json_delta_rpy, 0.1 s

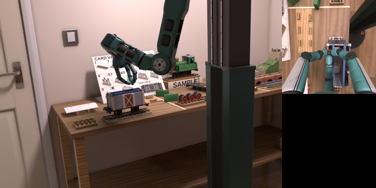R 258 -283 166, -33 -13 -94, 23 95 -21, 9, tips 0 -15 152, 13 7 152, -8 5 151. Base. Camera 448 1103 436, -16 -96 -24, -98 18 -7

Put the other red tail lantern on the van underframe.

{"arm": {"position": {"x": 25.4, "y": 13.8, "z": 3.0}, "rotation": {"roll": 0.4, "pitch": 0.6, "yaw": 2.1}, "grip": 0.00}}
